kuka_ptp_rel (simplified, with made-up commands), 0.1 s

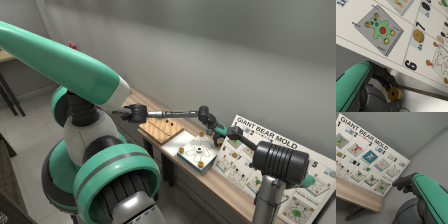R joints 2 66 46 128 78 -106 20, 338 -399 370, 0 0 -100, 100 0 0, 96, tips 15 -12 123, 21 106 124, 4 106 125, -13 107 122, -28 104 102. L joints 53 9 -54 70 38 -62 9, 579 -46 68, 0 1 -100, -80 60 1, 20, tips 16 -31 124, 23 -67 125, 6 -65 125, -9 -40 61, -21 -40 55. Torso joints 347. Base. Camera -12 -479 810, 42 68 -60, 83 -55 -3

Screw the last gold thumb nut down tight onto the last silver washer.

R: PTP_REL {A1 0.03, A2 0.08, A3 -0.04, A4 0.08, A5 0.05, A6 0.00, A7 0.13}
L: PTP_REL {A1 1.46, A2 -0.98, A3 0.87, A4 -4.24, A5 6.78, A6 -1.08, A7 -12.14}
L: GRIP(5.8)
L: SET_thumb({thumb_x -0.3, thumb_y 3.6, thumb_z 1.1})
L: SET_index({index_x 0.0, index_y -1.0, index_z 1.0})
L: SET_middle({middle_x 0.0, middle_y -1.5, middle_z 0.2})
